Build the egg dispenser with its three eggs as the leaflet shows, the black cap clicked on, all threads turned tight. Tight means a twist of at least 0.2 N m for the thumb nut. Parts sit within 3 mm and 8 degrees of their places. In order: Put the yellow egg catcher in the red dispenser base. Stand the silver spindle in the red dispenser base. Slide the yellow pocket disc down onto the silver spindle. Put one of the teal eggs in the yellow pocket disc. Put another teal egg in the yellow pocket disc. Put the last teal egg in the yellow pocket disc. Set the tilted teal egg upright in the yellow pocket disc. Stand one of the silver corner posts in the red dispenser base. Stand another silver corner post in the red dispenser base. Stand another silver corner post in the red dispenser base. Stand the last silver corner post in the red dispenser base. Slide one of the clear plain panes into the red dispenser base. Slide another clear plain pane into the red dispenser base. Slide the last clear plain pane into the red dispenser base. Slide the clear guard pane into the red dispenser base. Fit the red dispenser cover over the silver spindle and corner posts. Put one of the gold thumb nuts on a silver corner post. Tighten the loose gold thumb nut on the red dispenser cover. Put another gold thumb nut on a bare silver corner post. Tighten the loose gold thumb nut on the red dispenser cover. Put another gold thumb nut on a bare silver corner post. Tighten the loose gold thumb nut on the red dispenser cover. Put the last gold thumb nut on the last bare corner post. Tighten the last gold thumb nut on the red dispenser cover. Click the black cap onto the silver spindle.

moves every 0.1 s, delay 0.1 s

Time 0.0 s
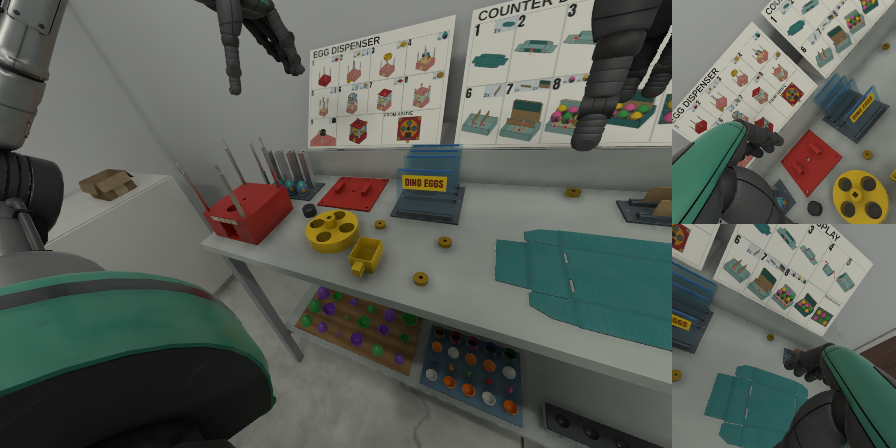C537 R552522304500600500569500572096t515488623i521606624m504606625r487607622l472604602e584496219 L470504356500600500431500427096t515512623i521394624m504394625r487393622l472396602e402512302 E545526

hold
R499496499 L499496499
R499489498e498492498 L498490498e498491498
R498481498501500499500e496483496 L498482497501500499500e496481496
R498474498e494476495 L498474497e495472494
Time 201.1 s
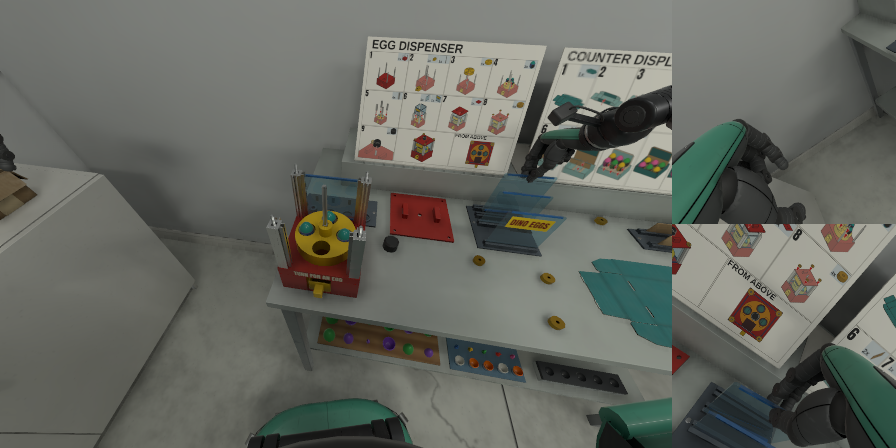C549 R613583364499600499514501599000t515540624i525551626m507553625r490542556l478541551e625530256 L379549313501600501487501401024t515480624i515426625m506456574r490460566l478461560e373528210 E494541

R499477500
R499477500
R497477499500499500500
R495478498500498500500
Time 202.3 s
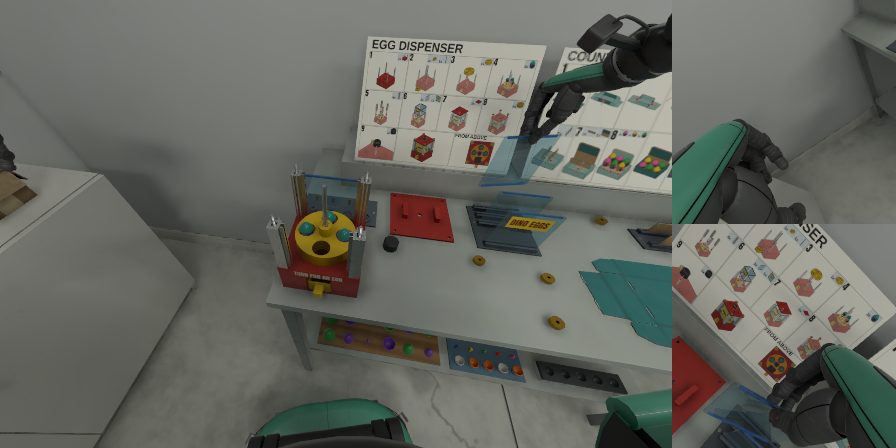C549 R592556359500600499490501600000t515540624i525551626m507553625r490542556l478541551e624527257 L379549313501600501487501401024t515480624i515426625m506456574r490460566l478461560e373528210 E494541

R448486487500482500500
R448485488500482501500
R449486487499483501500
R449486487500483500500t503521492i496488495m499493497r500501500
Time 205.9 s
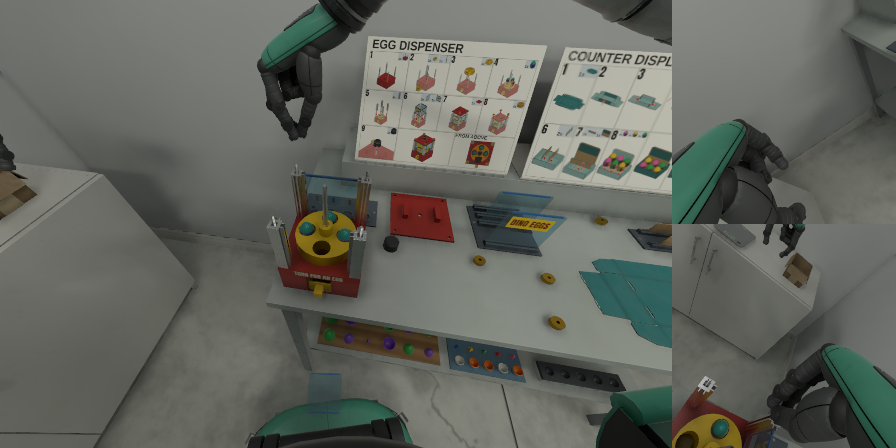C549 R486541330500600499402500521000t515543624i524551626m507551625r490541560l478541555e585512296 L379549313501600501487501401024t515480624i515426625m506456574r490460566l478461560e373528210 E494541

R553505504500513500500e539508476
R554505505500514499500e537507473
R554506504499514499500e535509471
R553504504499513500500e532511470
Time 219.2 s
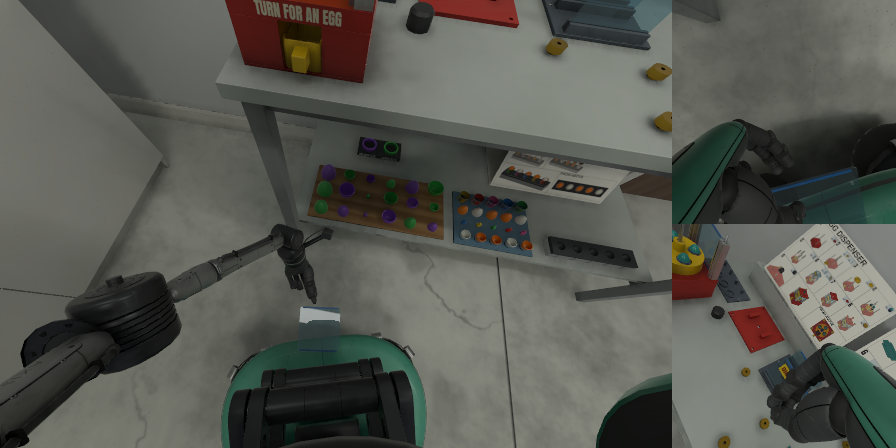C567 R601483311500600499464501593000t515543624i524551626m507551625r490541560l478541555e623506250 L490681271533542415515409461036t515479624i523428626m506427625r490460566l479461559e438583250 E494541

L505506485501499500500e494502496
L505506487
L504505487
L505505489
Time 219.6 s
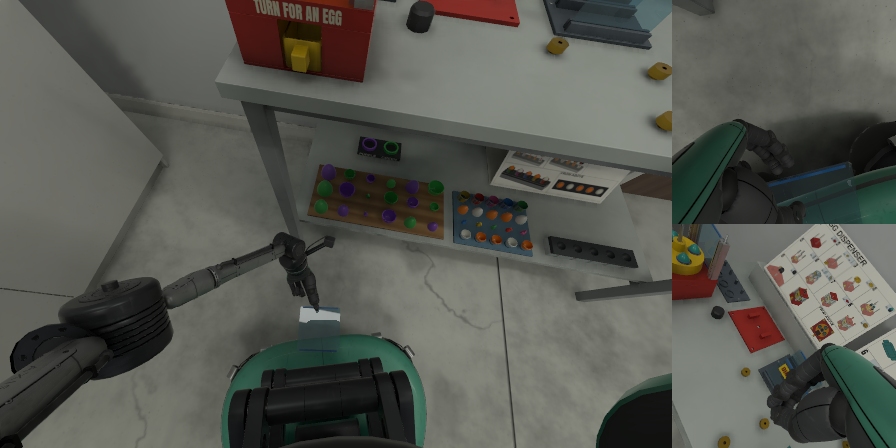C567 R601483311500600499464501593000t515543624i524551626m507551625r490541560l478541555e623506250 L492683265534543416516410460036t515479624i523428626m506427625r490460566l479461559e436584248 E494541

L502503493
L501501497
hold
Lt500498500i500504500m500503500
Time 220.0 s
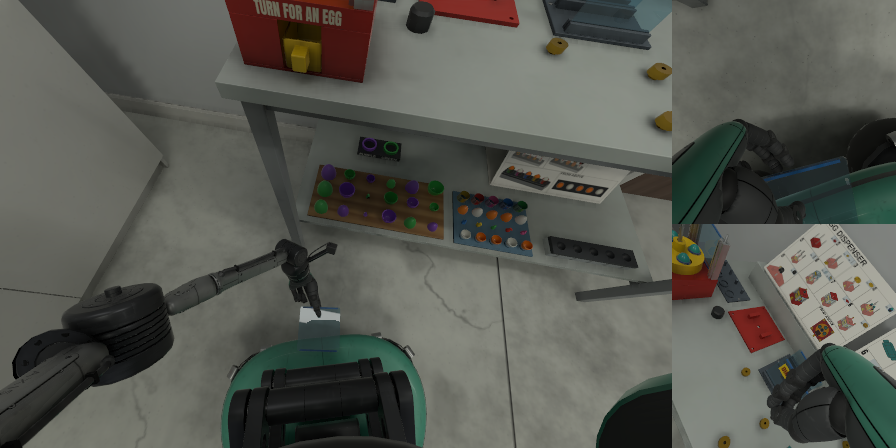C567 R601483311500600499464501593000t515543624i524551626m507551625r490541560l478541555e623506250 L494685262534543416516410460036t515479624i523428626m506427625r490460566l479461559e436585247 E494541

Lt500496500i500506500m500505500
Li500506500m500505500
Lt500496501i500506500m500505500
Li500506500m500505500
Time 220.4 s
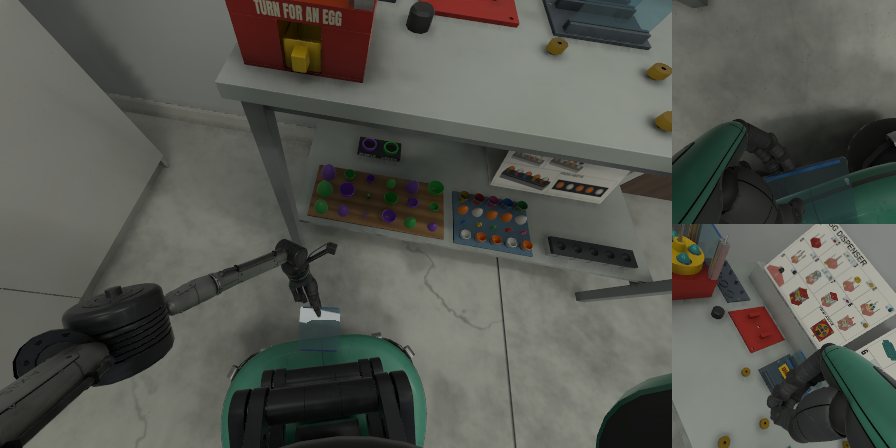C567 R601483311500600499464501593000t515543624i524551626m507551625r490541560l478541555e623506250 L494685262534543416516410460027t515475624i523434626m506432625r490460566l479461559e436585247 E494541

Lt500496500i500506500m500505500
Lt500494500i500507500m500505500
Lt500494500i500507500m500505500
Lt500495500i500507499m500505500
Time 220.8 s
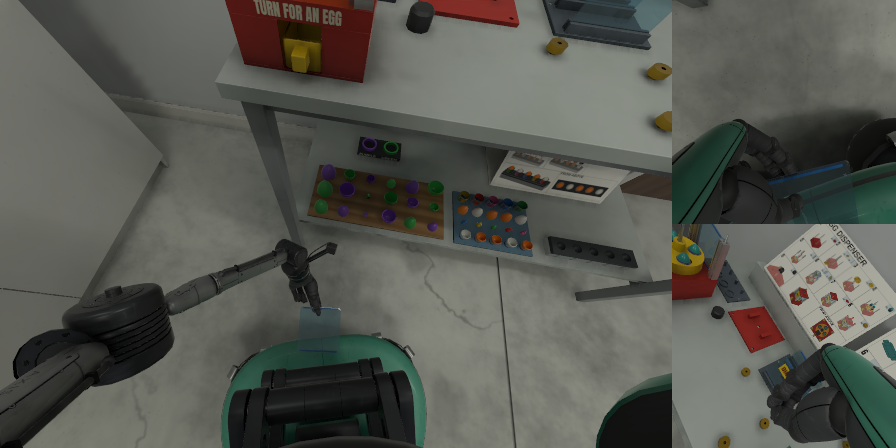C567 R601483311500600499464501593000t515543624i524551626m507551625r490541560l478541555e623506250 L494685262534543416516410460016t515470625i523441626m506439625r490460566l479461559e436585247 E494541

Lt500494500i500508499m500505500
Lt500494500m500505500
Lt500494500m500505500
Li500501500m500505500
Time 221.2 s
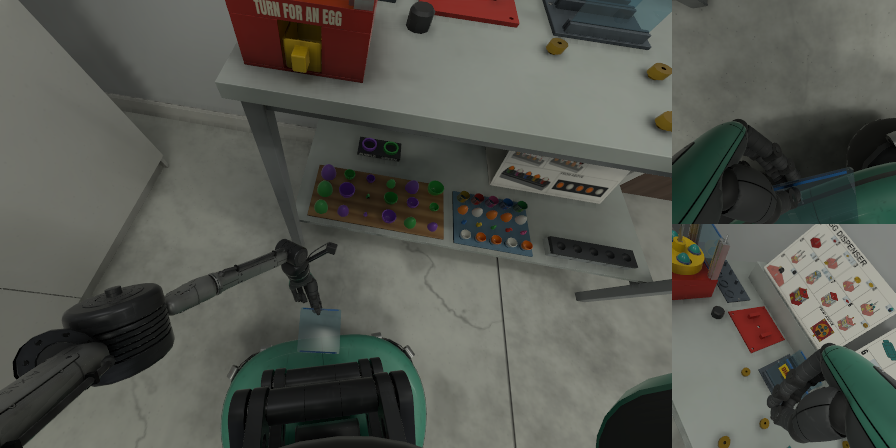C567 R601483311500600499464501593000t515543624i524551626m507551625r490541560l478541555e623506250 L494685262534543416516410460003t515464625i524448626m506445626r490460566l479461559e436585247 E494541

Lt500495498i499504499m500501499
Lt501487495i498508497m500504497r500499498l500500498
Lt502481492i497511495m499507495r500500497
Lt502481492m499508495r500500497l500500497
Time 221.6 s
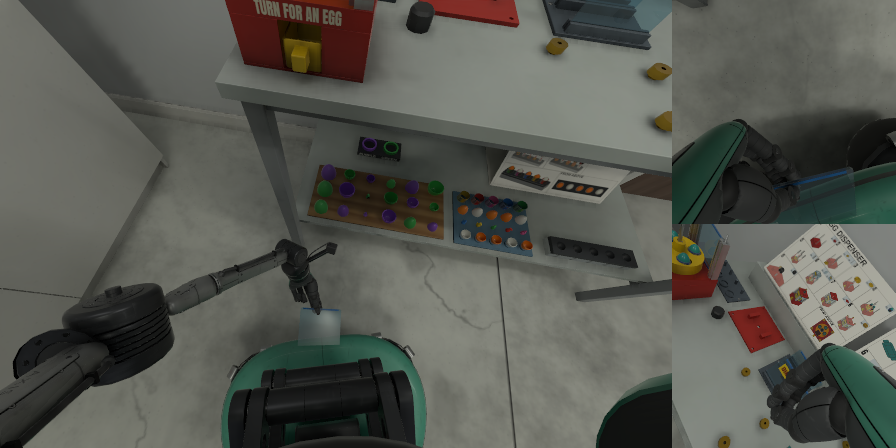C567 R601483311500600499464501593000t515543624i524551626m507551625r490541560l478541555e623506250 L494685262534543416516410460000t515462624i524449626m506447625r490460565l479461558e436585247 E494541

L500499500t502480492i497511495r500500497
L500494500t502480492m500508496r500500497l501500498
L500489500r500500497l501499498
L500486500i496511495r500500497l501499498
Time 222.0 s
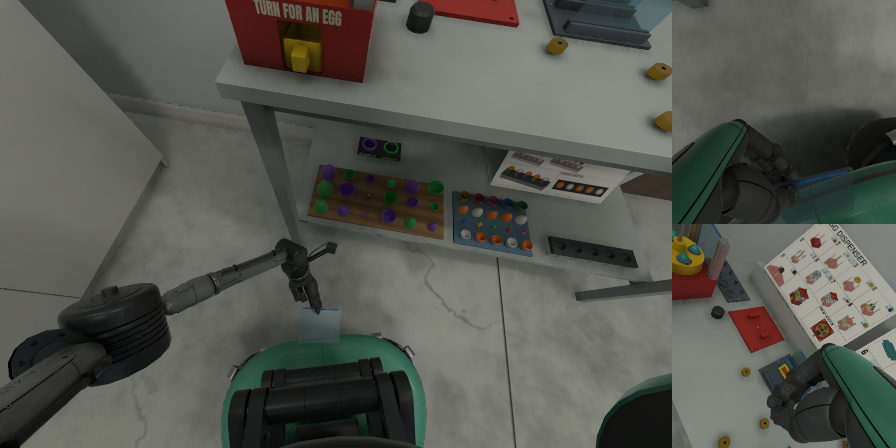C567 R601483311500600499464501593000t515543624i524551626m507551625r490541560l478541555e623506250 L494683262534543416516410460000t515461624i524449625m506447624r490460561l479461556e435585247 E494541

L500486500l500500498
L500483500r500499497l500500498
L499480501
L499478502
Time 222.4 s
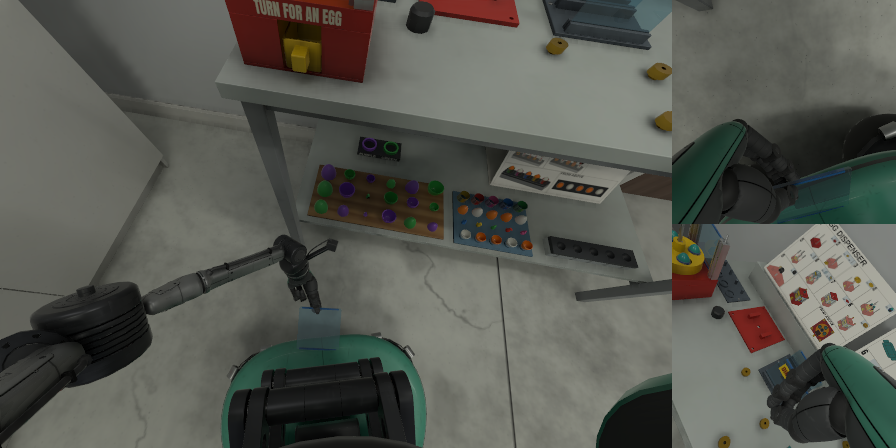C567 R601483311500600499464501593000t515543624i524551626m507551625r490541560l478541555e623506250 L494678262534543417516410460000t515461624i522449625m506447624r490460559l479460553e430583247 E494541

L500477502t504479491r499499499l500499499
L500477501
L499477501500500500500
L497477502502501499500r500499499l500499499e484491503
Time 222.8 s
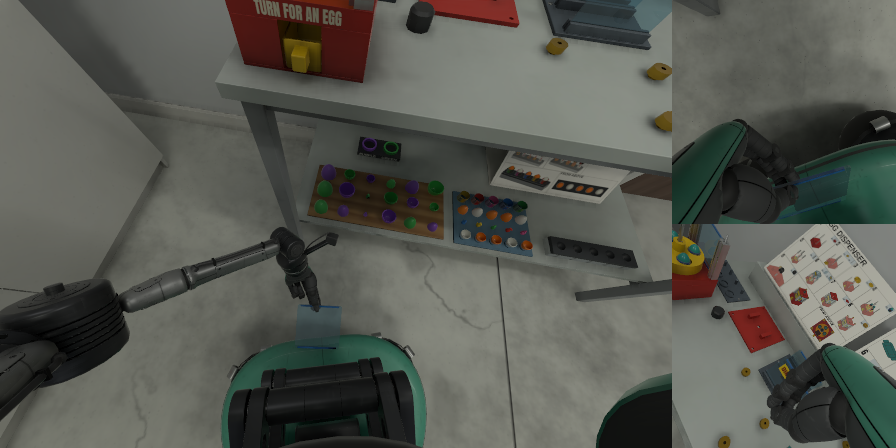C567 R601483311500600499464501593000t515543624i524551626m507551625r490541560l478541555e623506250 L493667263534544417516410459000t515461624i522449625m506447624r490459557l478459552e423581247 E494541

L493478504504502498500
L487478505506502498500
L482477507509503497500
L479478508512504497500
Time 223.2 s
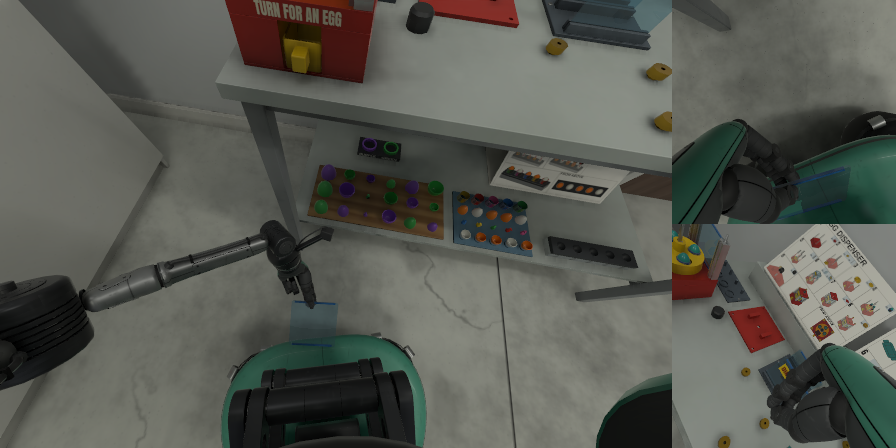C567 R601483311500600499464501593000t515543624i524551626m507551625r490541560l478541555e623506250 L490659264533548419514413454000t515461624i522449625m506447624r490458556l478458551e415577247 E494541

L477481508513504496500
L477482508513504496500
L477482508513504496500
L477482508513504496500
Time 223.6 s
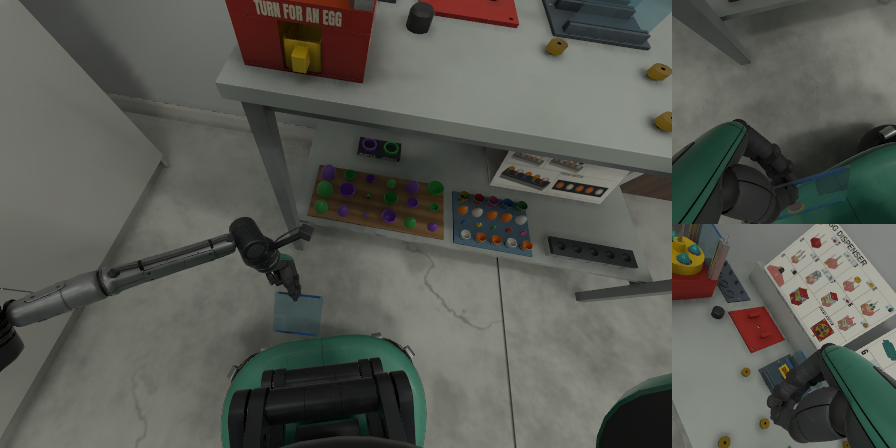C567 R601483311500600499464501593000t515543624i524551626m507551625r490541560l478541555e623506250 L480650268531563429506424435000t515461624i522449625m506447624r490458556l478458551e402570243 E494541

L476483508513504497500
L476483508513505497500
L477482508513504496500
L477482507513504496500
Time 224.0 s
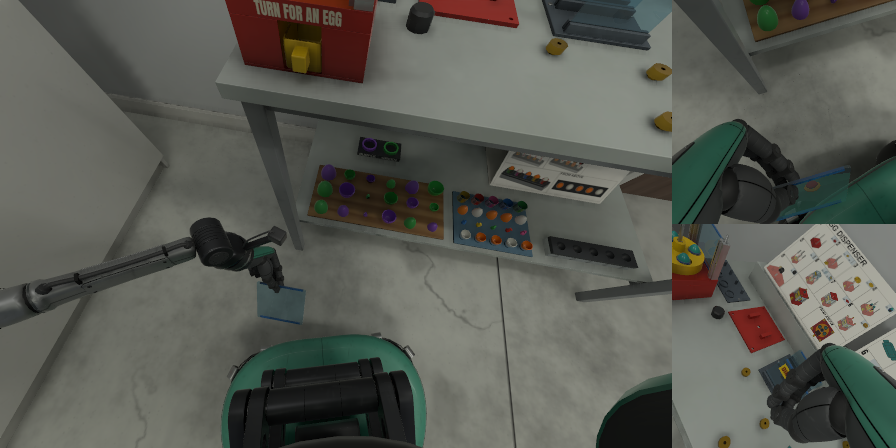C567 R601483311500600499464501593000t515543624i524551626m507551625r490541560l478541555e623506250 L470643272530575441498439421000t515461624i522449625m506447624r490458556l478458551e391563236 E494541

L476483507513504496500e479475483
L476483507513504496500
L476483508513504496500
L477483508513504496500
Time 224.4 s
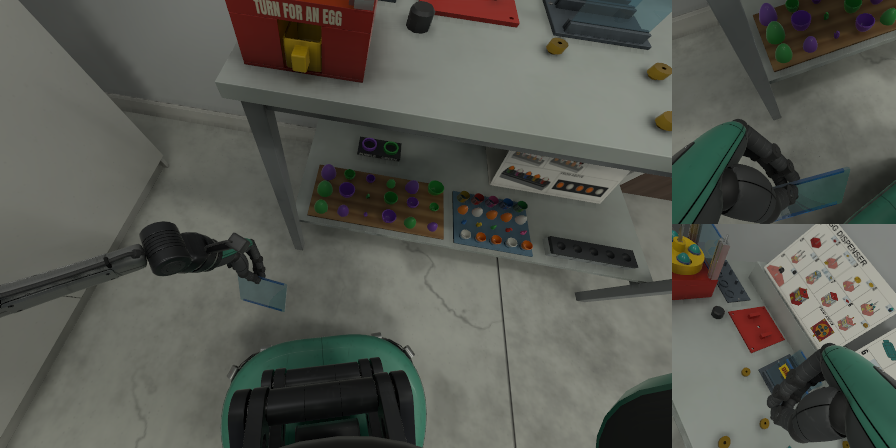C567 R601483311500600499464501593000t515543624i524551626m507551625r490541560l478541555e623506250 L459636276531584455490456411000t515461624i522449625m506447624r490458556l478458551e382552228 E494541

L478484507512504497500
L486490504508502498500
L495496501
hold
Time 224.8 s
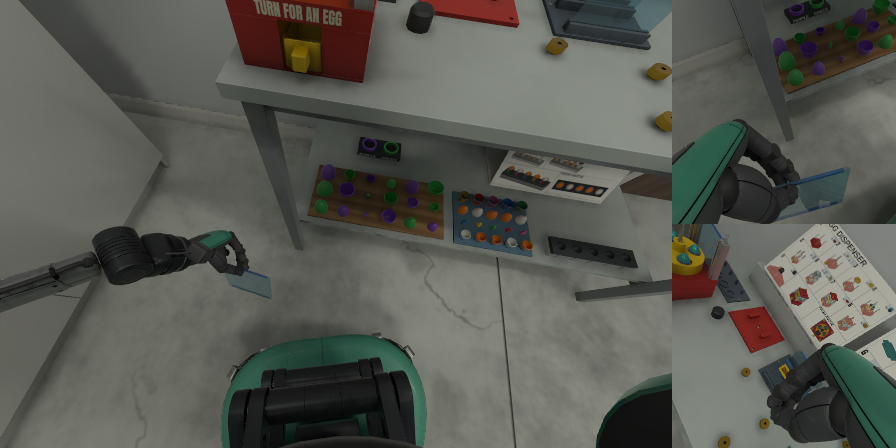C567 R601483311500600499464501593000t515543624i524551626m507551625r490541560l478541555e623506250 L452631279532589466485470406000t515461624i522449625m506447624r490458556l478458551e377544220 E494541

hold
L490492503505502499500
L479483506511504497500
L474477508513505496500
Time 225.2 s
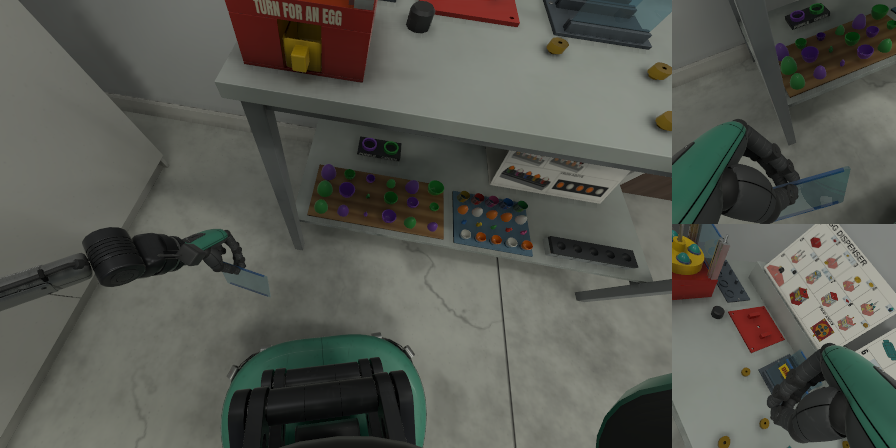C567 R601483311500600499464501593000t515543624i524551626m507551625r490541560l478541555e623506250 L449629279532590470483475405000t515461624i522449625m506447624r490458556l478458551e376542219 E494541

L475476508512505496500
L475473508511504497500
L475470507509504497500
L475466506507505498500
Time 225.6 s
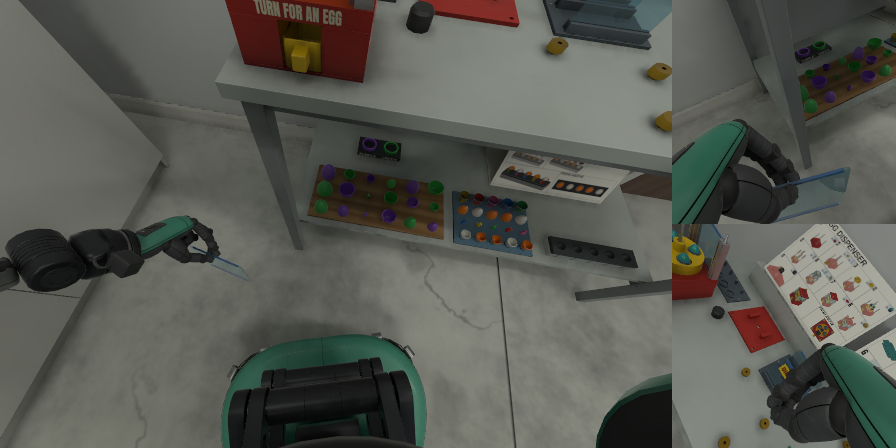C567 R601483311500600499464501593000t515543624i524551626m507551625r490541560l478541555e623506250 L440620283535592482476490403000t515461624i522449625m506447624r490458556l478458551e374530210 E494541

L476463506506506498500
L479460505504506499500
L481458505502505499500
L482458504500505499500
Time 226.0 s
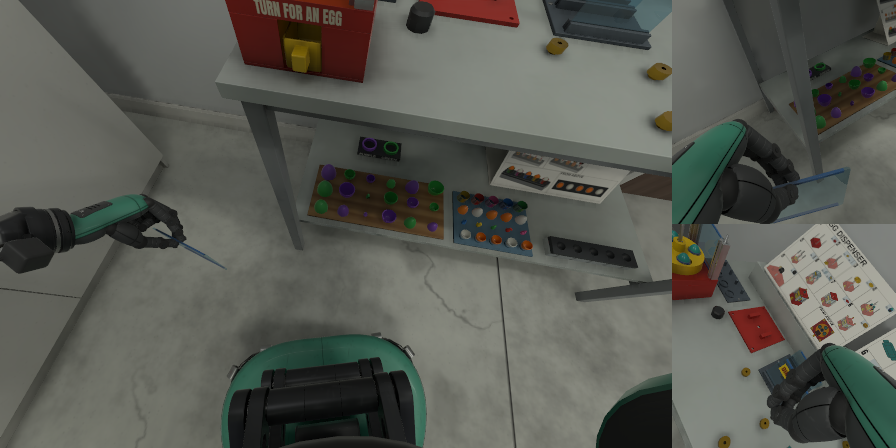C567 R601483311500600499464501593000t515543624i524551626m507551625r490541560l478541555e623506250 L429602285535593488468500405000t515461624i522449625m506447624r490458556l478458551e374519202 E494541

L483458504499506500500
L483458504499506500500
L482457504500505499500e503496490
L482457503500505499500e502499491
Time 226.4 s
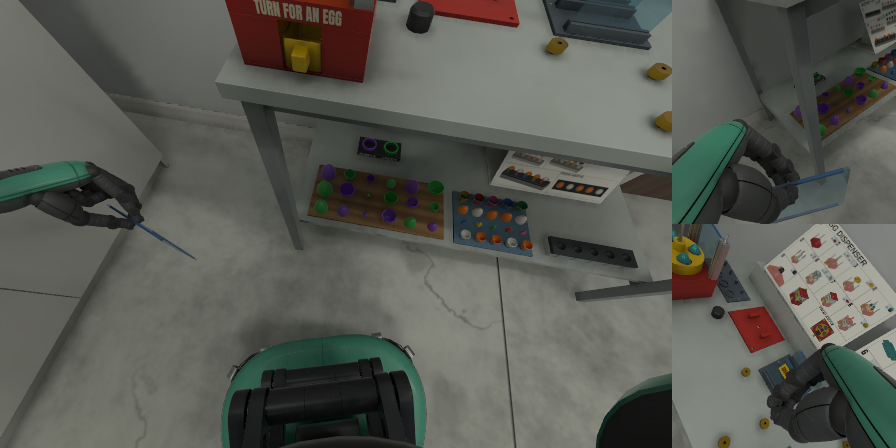C567 R601483311500600499464501593000t515543624i524551626m507551625r490541560l478541555e623506250 L422584287534593485461500408000t515461624i522449625m506447624r490458556l478458551e375513196 E494541

L482458504500505500500
L482458504499505500500
L483459503499505500500
L483458504500505500500
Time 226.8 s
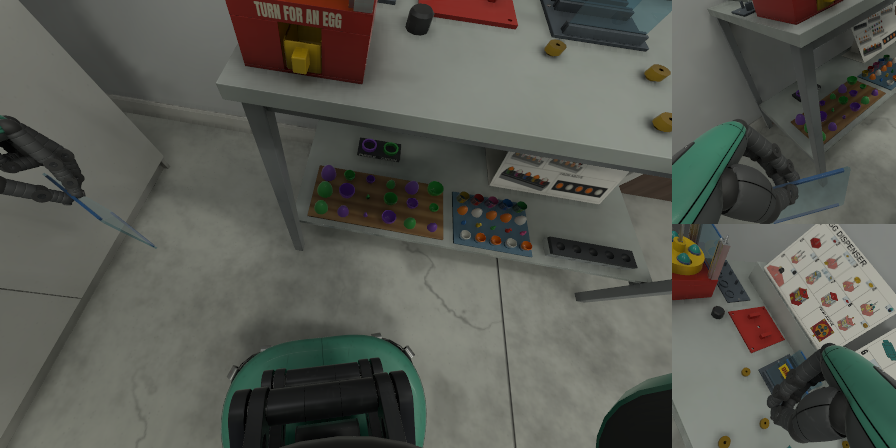C567 R601483311500600499464501593000t515543624i524551626m507551625r490541560l478541555e623507250 L414567288534593483454500411000t515461624i522449625m506447624r490458556l478458551e376513194 E494541

L483458504500505500500
L482457504499505500500
L482457504499505500500t503481492i498512495r500499500
L483458504500505500500
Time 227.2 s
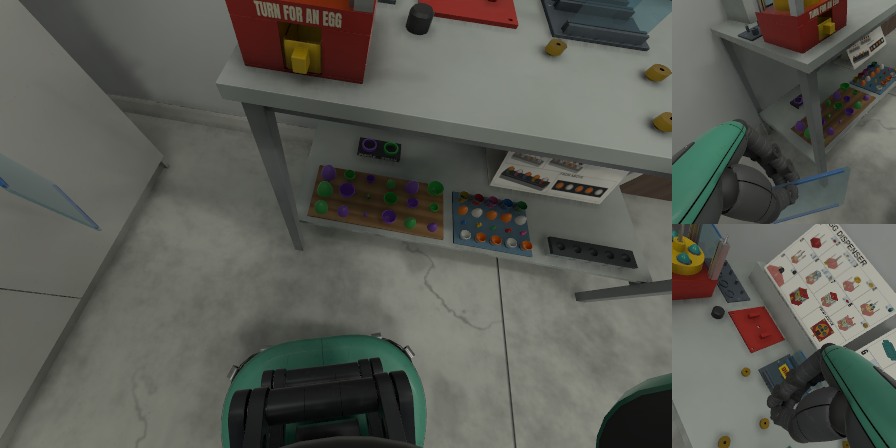C567 R601483311500600499464501593000t515543624i524551626m507551625r490541560l478541555e623507250 L406548289532593481448500415000t515461624i522449625m506447624r490458556l478458551e375514196 E494541

L483458504500505500500
L483459504499505500500
L484462504499505500500
L488470503500504500500
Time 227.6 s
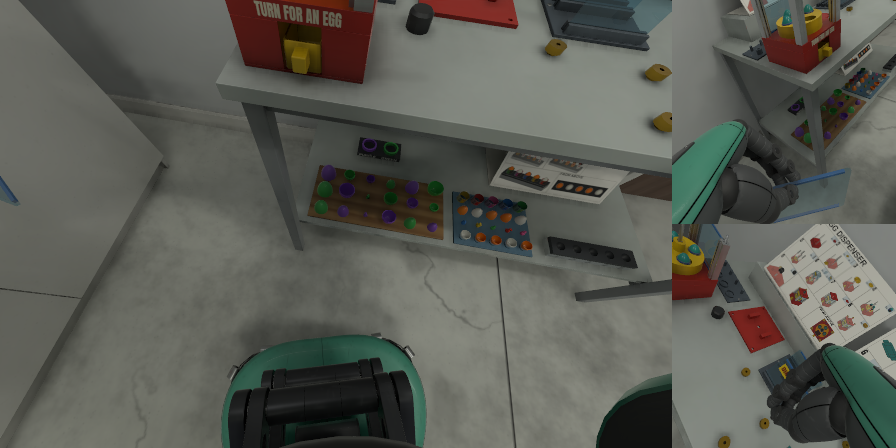C567 R601483311500600499464501593000t515543624i524551626m507551625r490541560l478541555e623507250 L400533290531593479442500418000t515461624i523449625m506447624r490457556l478458551e373518205 E494541

L492479502500503500500
L496489501
L499496500
hold
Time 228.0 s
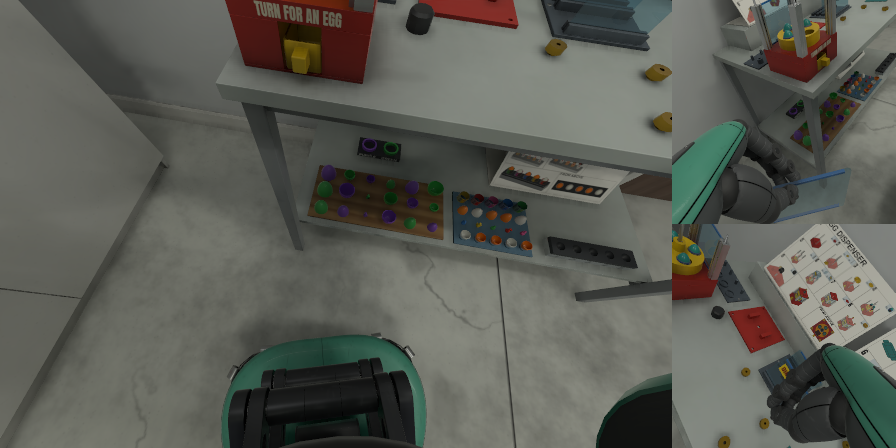C567 R601483311500600499464501593000t515543624i524551626m507551625r490541560l478541555e623507250 L396523291530593477439500421000t515461624i523449625m506447625r490457556l478458551e373520213 E494541

hold
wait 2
R500500500 L500498500
Re501498497 L500495499
R500501500e503496493 L500492499e500494500
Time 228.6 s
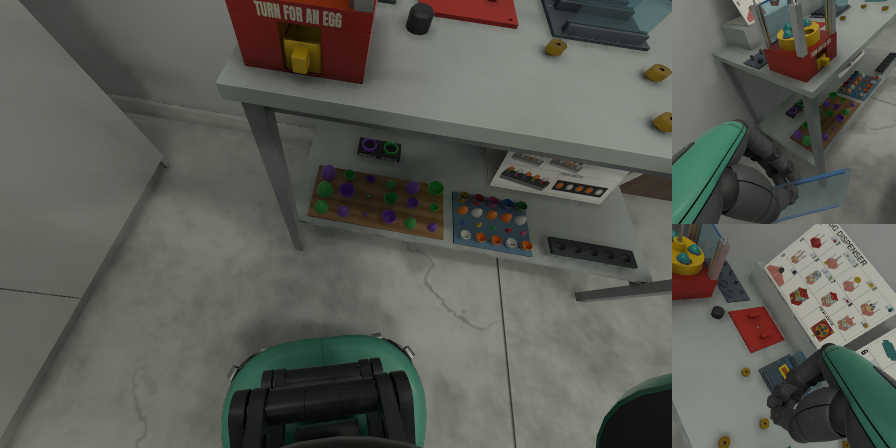C567 R601483311500600499464501593000t515543624i524551626m507551625r490541560l478541555e623507250 L396523291530593477439500421000t515461624i523449625m506447625r490457556l478458551e373520213 E494541

Re504495490 L500490499e501491499
Re504493488 L500489499e501489499
R500501500e505492486 L500488499501500500500t504480492i497511495e501488499
Re505490485 L500486499e501486499
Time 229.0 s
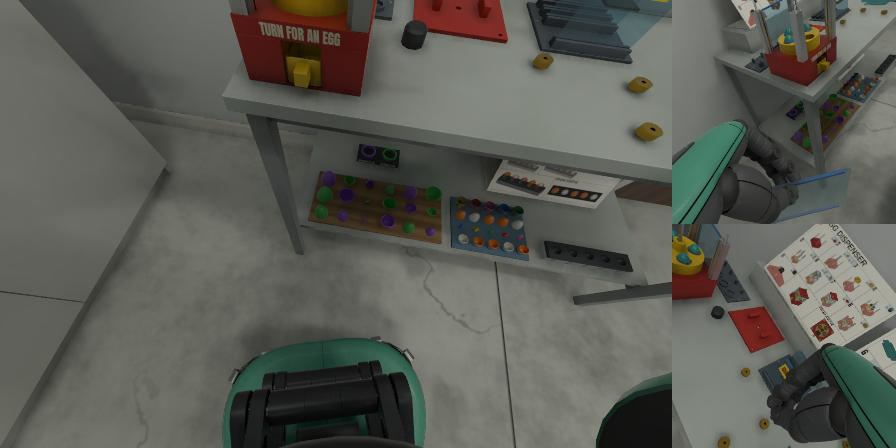C565 R601487313500600499464501593000t515543624i524551626m507551625r490541560l478541555e624508248 L396524292530593477439500421000t515461624i523449625m506447625r490457556l478458551e373521215 E494541

Re505488483 L500484499e502484499
Re505486481 L500482499e502482500
Re505485481 L500481499e502482501
R500501500e505485482 L501481500e503483502
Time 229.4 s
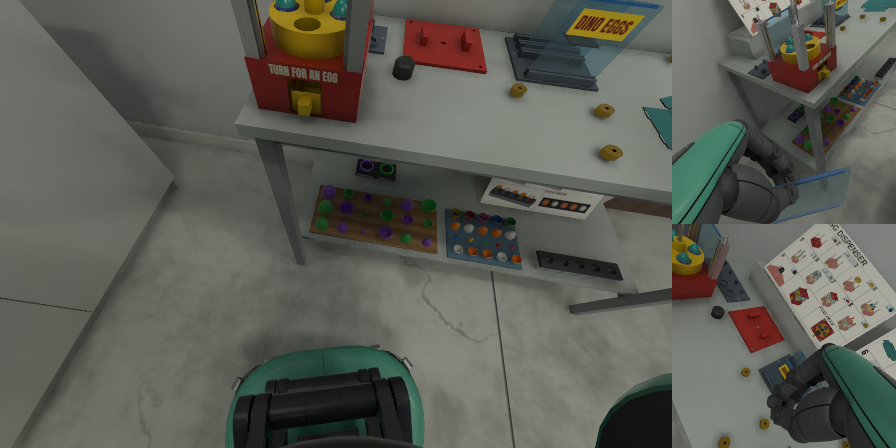C563 R601496317500600499463501593000t515543624i524551626m507551625r490541560l478541555e626512246 L395526296530593478439501421000t515461624i523449625m506447624r490457556l478458551e373523218 E494541

R500501501e504484482 L500480500e503482502
Re504482481 L500478500e503481502
R500500500500500501500e504481481 L500478500e504481503
Re503480482 L500477500e504480503
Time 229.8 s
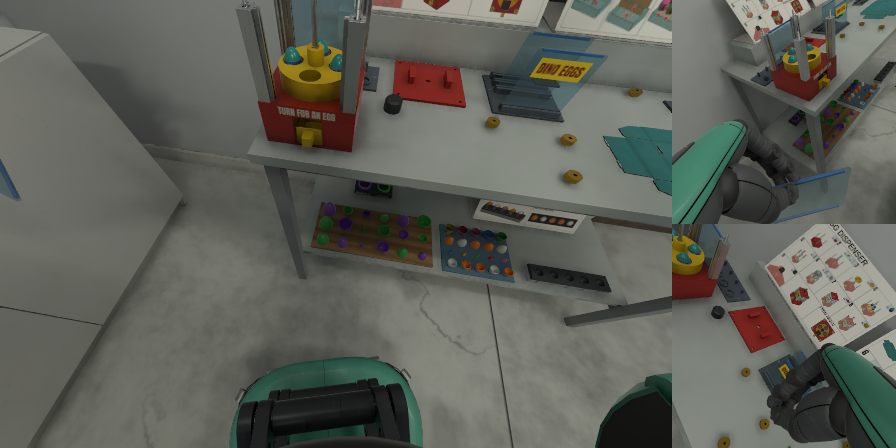C559 R600509323500600499463501593000t515543624i524551626m507551625r490541560l478541555e627518244 L394530301530593478439501421000t515461624i523449625m506447624r490457556l478458551e374528224 E494541

Re503480482 L500477500e504480503
Re503480483 L500479500e504480502
R500500500e502480484 L501479500e504480502
Re502480486 L500479500e504480502
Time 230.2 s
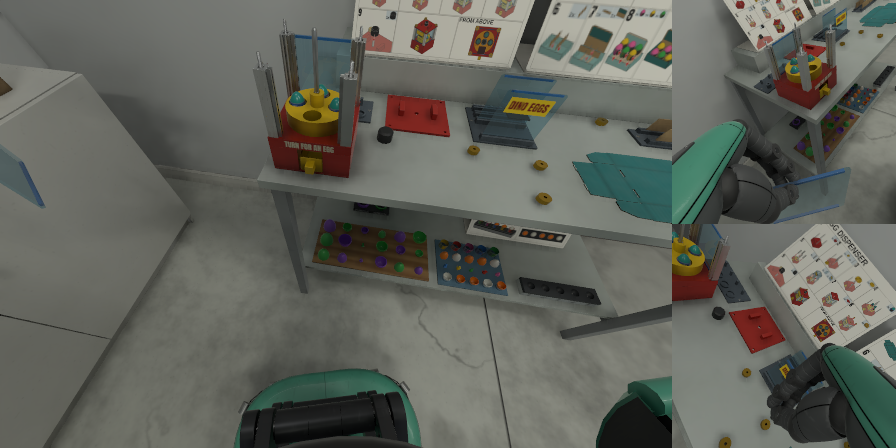C556 R599523329500600498463501593000t515543624i524551626m507551625r490541560l478541555e628524243 L393533307530593478439501420000t515461624i523449625m506447624r490457556l478458551e375534231 E494541

Re502480487 L500480500e504481502
R500499500e502480487 L500481500e504481502
Re502479488 L501481500e505481502
Re502478488 L500481500e505480501
